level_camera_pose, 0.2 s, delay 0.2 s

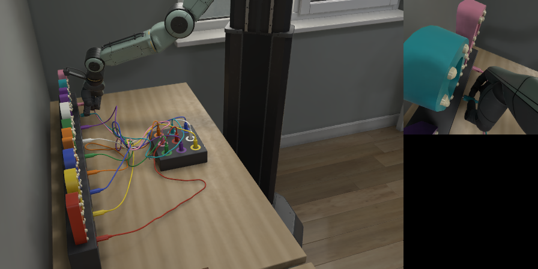R -464 794 1393, -15 91 -37, -19 34 92, 0, tips 20 42 128, 25 67 131, 8 54 76, -14 52 67. Base. Camera 840, 0 53 85, 100 1 0
R384698598485591463481534592000t500500500i500500500m500500500r500500500 B500500500

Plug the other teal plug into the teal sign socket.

R383698598484591463480534592000t504518491i503481487m500500499r500501499
